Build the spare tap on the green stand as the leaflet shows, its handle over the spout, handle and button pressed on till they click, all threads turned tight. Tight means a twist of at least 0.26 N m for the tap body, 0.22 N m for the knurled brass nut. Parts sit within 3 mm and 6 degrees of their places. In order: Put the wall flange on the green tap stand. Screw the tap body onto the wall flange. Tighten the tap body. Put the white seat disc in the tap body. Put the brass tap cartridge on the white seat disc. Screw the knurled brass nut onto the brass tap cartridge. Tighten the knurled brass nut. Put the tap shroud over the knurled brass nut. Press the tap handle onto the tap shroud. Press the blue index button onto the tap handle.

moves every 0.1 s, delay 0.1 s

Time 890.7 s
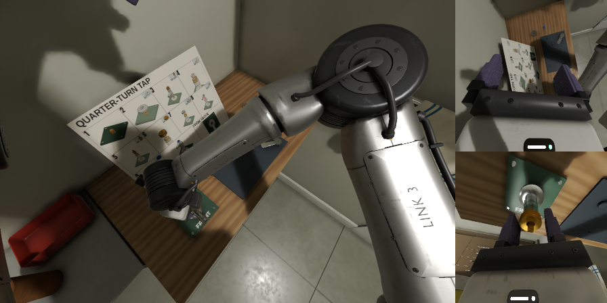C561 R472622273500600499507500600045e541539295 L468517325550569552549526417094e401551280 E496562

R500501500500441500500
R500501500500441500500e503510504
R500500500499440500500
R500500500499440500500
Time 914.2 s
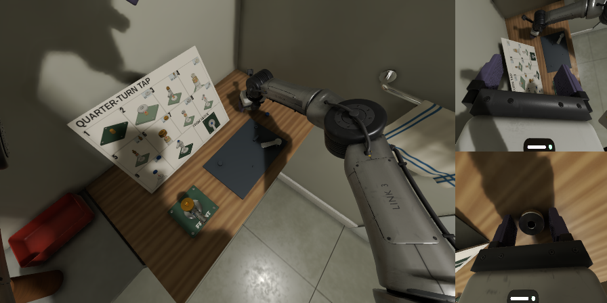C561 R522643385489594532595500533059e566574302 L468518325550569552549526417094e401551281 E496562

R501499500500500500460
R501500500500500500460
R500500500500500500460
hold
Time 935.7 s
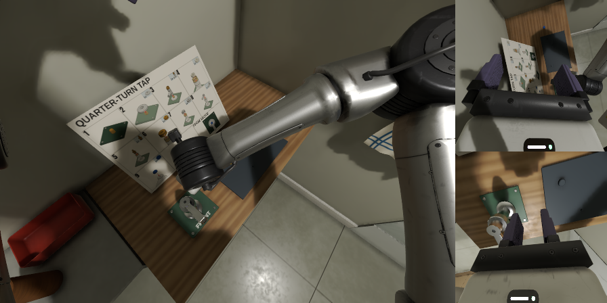C561 R484611292488596525567489574034e561534296 L468517325550569552549526417094e401551281 E496562

R530504543506500503500
R529504542503500501500
R530505541
R530505541501500500500
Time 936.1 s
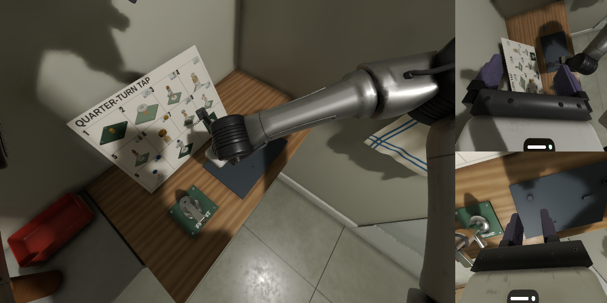C561 R496612311485594532567486573034e577537295 L468517325550569552549526417094e401551281 E496562

R530506541e526508496
R530506541e522508496
R529506541500500500500e520510497
R529508540499500500500e517512498
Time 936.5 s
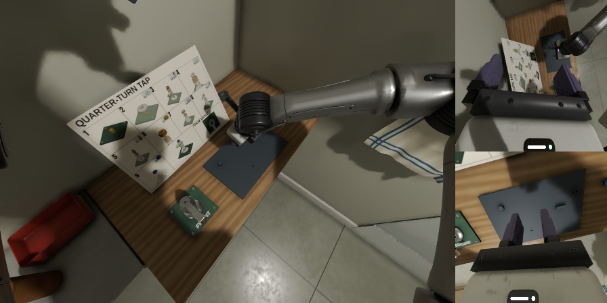C561 R510615329485593532567485573034e589541294 L468517325550569552549526417094e401551281 E496562

R530508540498500499500
R531509540495500497500
R530509539493500496500
R529510538491500496500
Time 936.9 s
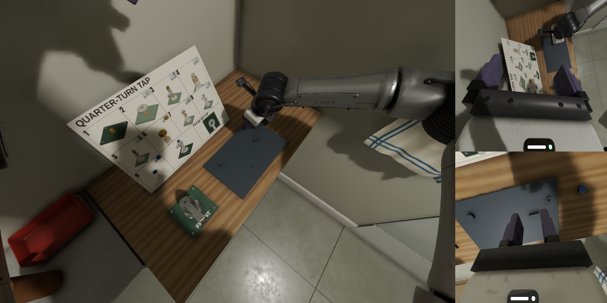C561 R523619346488596527566488574034e594547294 L468517325550569552549526417094e401551281 E496562

R530512538489500495500
R530514538488500494500
R528515536488500494500
R524515531489500495500
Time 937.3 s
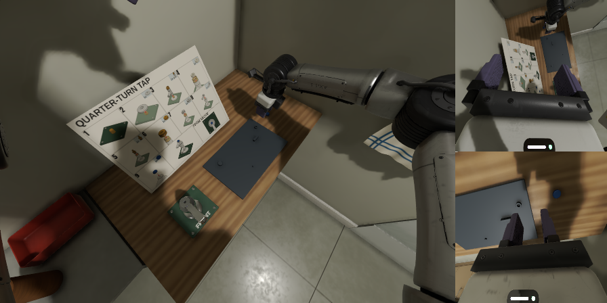C561 R536624363495599510566496575034e590556297 L468517325550569552549526417094e401551281 E496562

R520515525492499496500
R513515517497499497500
R508513510
R504509505500500499500
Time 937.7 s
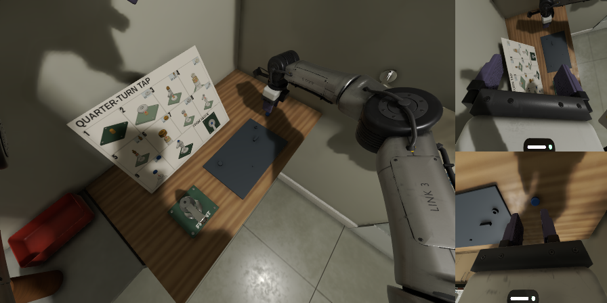C561 R543631372499600500565500576034e579565301 L468517325550570552549526417094e401551280 E496562

R501505503
hold
R500501500
hold
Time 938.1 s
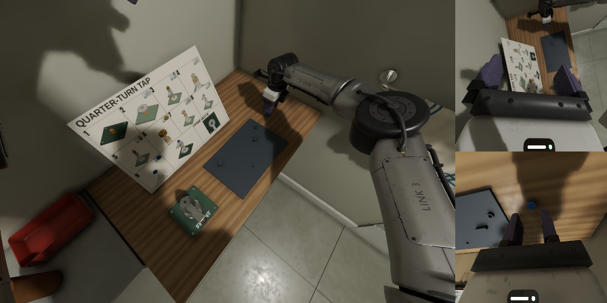C561 R544633373500600500565500576034e577568301 L468517325550569552549526417094e401551281 E496562

hold
hold
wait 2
R500504501
R499508501
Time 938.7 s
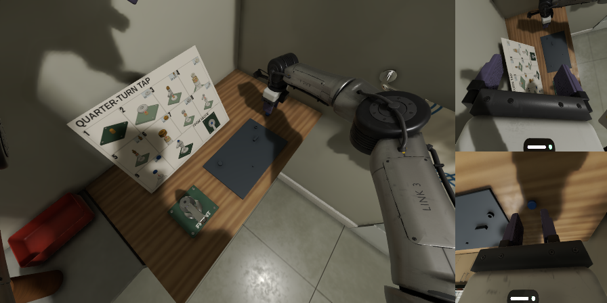C561 R544633373500600500565500576034e577568301 L468517325550569552549526417094e401551281 E496562

R498514502
R499518503501501500500
R499518502
R499514501500500500500
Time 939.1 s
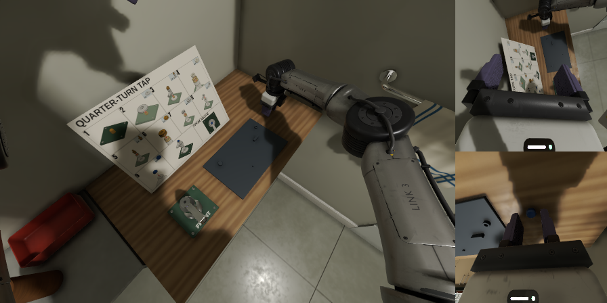C561 R544638374500600500565500576034e575571301 L468517325550570552549526417094e401551281 E496562

R500510500
R500507500
hold
hold
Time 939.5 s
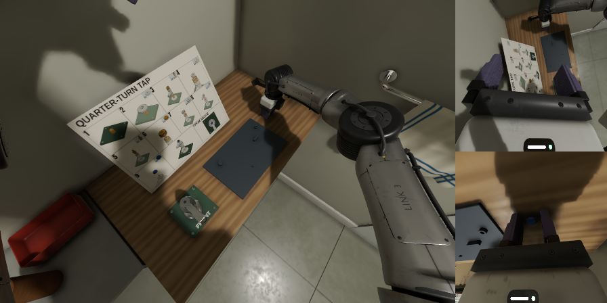C561 R543643374500600500565500576034e574575302 L468517325550569552549526417094e401551281 E496562

R500500500500500500466
hold
hold
hold
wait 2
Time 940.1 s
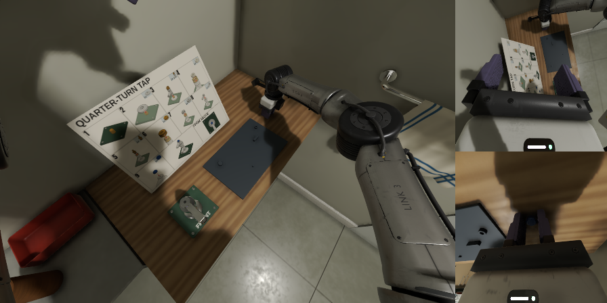C561 R543643374500600500565500576020e573575302 L468517325550569552549526417094e401551281 E496562

hold
hold
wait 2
R500491500
R499481499501500500500
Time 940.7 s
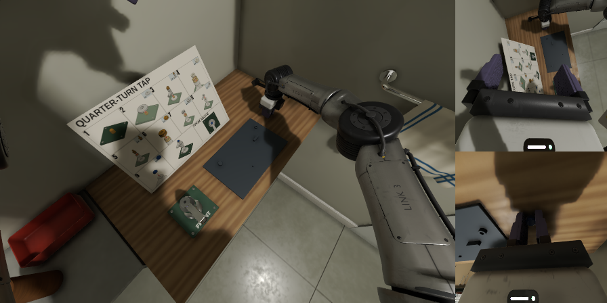C561 R543643374500600500565500576017e573575302 L468517325550569552549526417094e401551281 E496562

R495472495504500502500
R489468488508500504500
R482469478512500505500e537464489
R476474469514500507500e535464487
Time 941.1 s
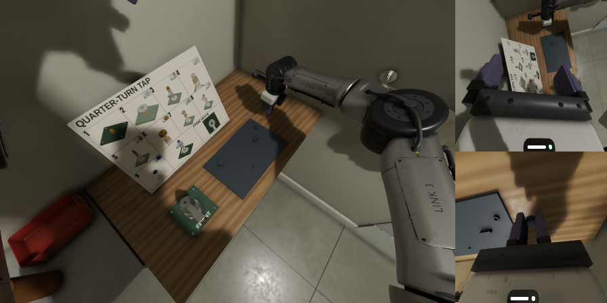C561 R540631371497599509566495575017e582566300 L468517325550569552549526417094e401551280 E496562

R472479464513500507500
R471482462511500506500
R470484462509500505500
R471486461506500504500
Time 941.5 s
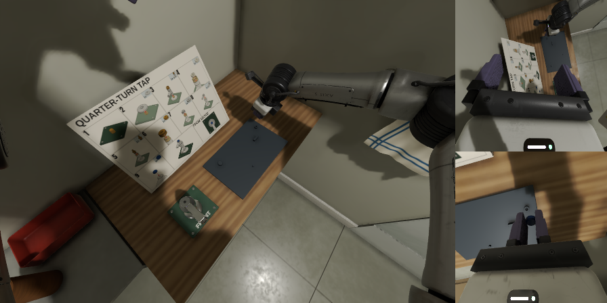C561 R528622355488595528566487574017e594552295 L468517325550569552549526417094e401551281 E496562

R471488461503500502500
R471489460
R470490460500500500500
R470490459e483483501
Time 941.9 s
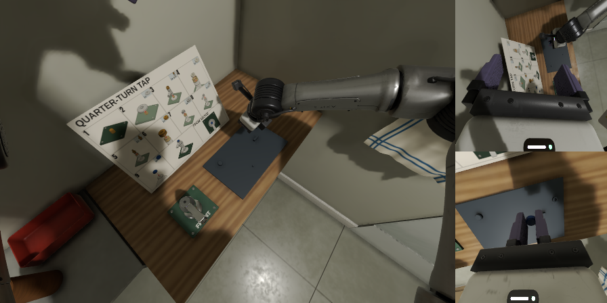C561 R516616338485593533567485573017e593544293 L468517325550569552549526417094e401551281 E496562

R471492459e481483501
R471492459
R471493459
R470493459498500499500
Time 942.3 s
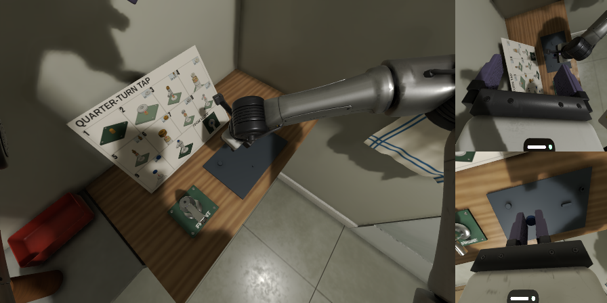C561 R503613320485593533567485573017e585538294 L468517325550570552549526417094e401551281 E496562

R471494458496500498500e469489502
R471495458494500498500e467489501
R471496457491499497500
R471496457489500495500
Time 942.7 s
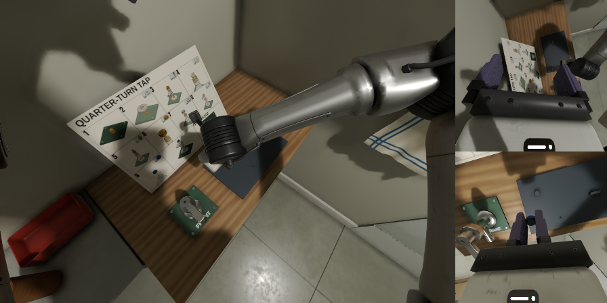C561 R490610301488596527567488574017e572533294 L468517325550570552549526417094e401551281 E496562

R471497457488500494500
R472498457487500494500
R476499461488500495500
R480500468490500496500
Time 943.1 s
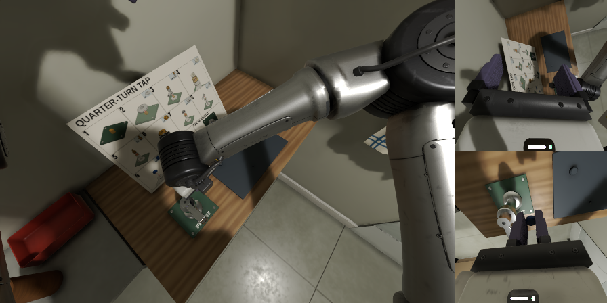C561 R478609283496600509566496575017e556533295 L468517325550570552549526417094e401551281 E496562

R484501476493500497500
R488502483
R493503490499500500500
R498503496
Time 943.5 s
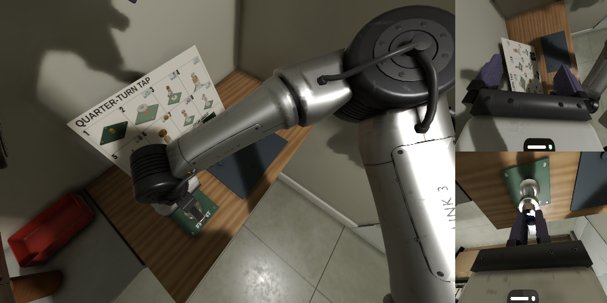C561 R472609274500600501566499575017e546535295 L468517325550570552549526417094e401551281 E496562

R500502499
hold
hold
hold
hold
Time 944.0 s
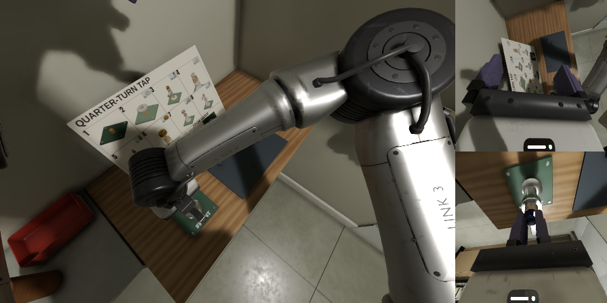C561 R472610272500600500566500575017e545535295 L468517325550569552549526417094e401551281 E496562

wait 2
R500502501499500499500
R500504501
R500504500499500499500
R500503500
R500503500e498498499
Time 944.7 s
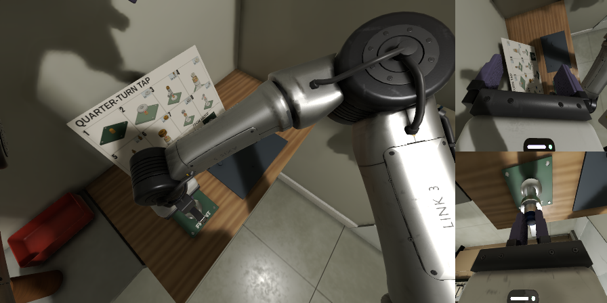C561 R472611273501600499566500575017e544536295 L468517325550569552549526417094e401551281 E496562

R500503500
hold
hold
hold
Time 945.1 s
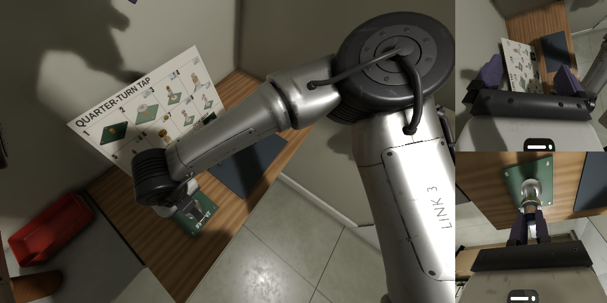C561 R472612273501600499566500575017e544536295 L468517325550569552549526417094e401551281 E496562

R500501500
R500503500
R500503500
R501504500
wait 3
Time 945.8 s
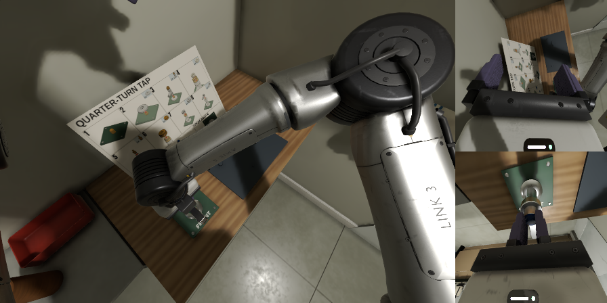C561 R472613273501600499566500575017e544536295 L468517325550570552549526417094e401551280 E496562

R501502500
R501501500
R501499500
R501498500
hold
hold
hold
R500500500
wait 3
R501500500500500500512
hold
hold
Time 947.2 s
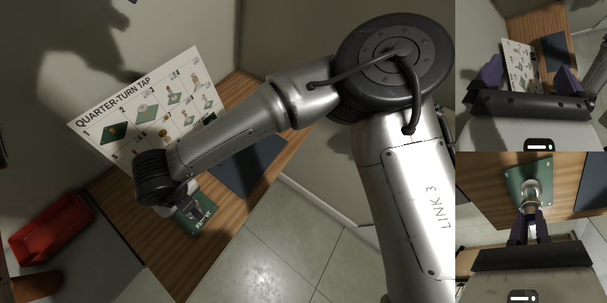C561 R472613273501600499566500575017e544536295 L468517325550569552549526417094e401551281 E496562

hold
hold
hold
R499497500
R499490500
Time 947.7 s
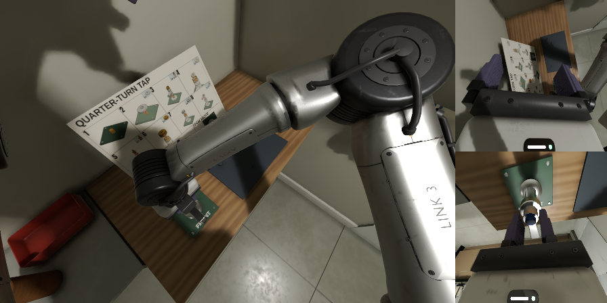C561 R472613273501600499566500575029e544536295 L468517325550569552549526417094e401551281 E496562

R501481500501500501540
R505472497502500503540
R510466493504500506540
R516465488507500510540
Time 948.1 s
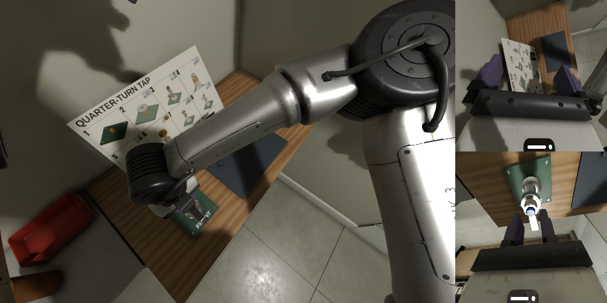C561 R472607273500600500566500575031e547532294 L468517325550569552549526417094e401551281 E496562

R520468486509500512540
R520475486508500511540
R517481487507500510500
R513487490506500508500
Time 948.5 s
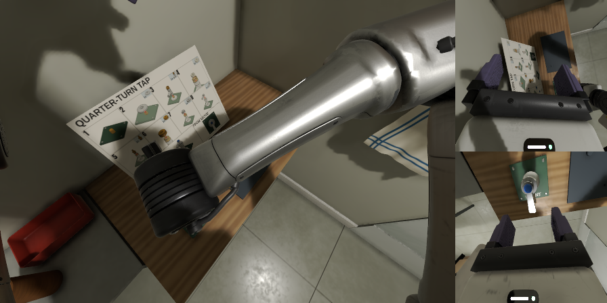C561 R479593268485598511566502575067e560521289 L468517325550569552549526417094e401551281 E496562

R509493493504500505500
R505497496502500503500
R502498499
hold
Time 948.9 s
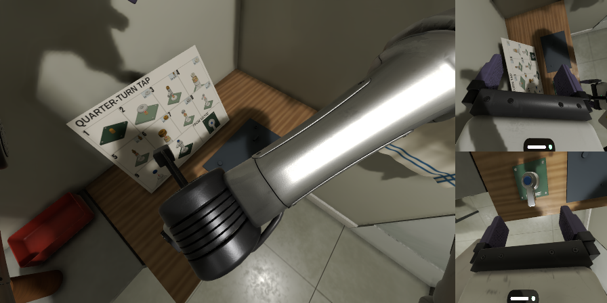C561 R484588263474595519565503576093e567517287 L468517325550569552549526417094e401551281 E496562

hold
hold
hold
hold
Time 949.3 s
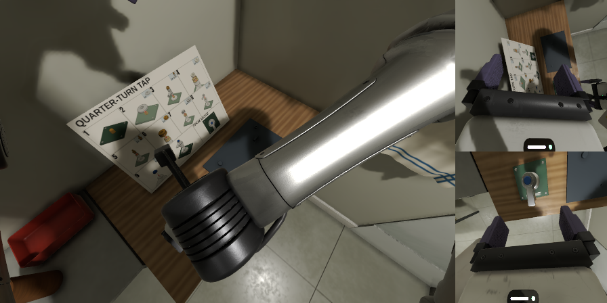C561 R485587263474595519565503576093e567517286 L468517325550569552549526417094e401551281 E496562

hold
hold
hold
hold
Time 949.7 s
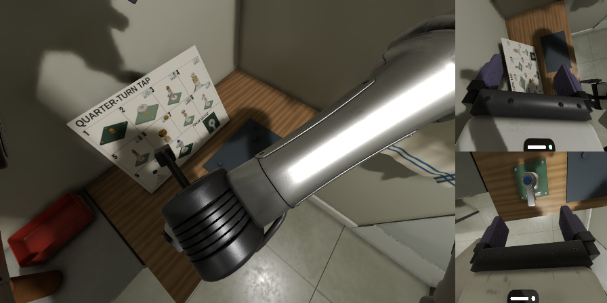C561 R485587263474595519565503576093e567517287 L468517325550569552549526417094e401551281 E496562

done
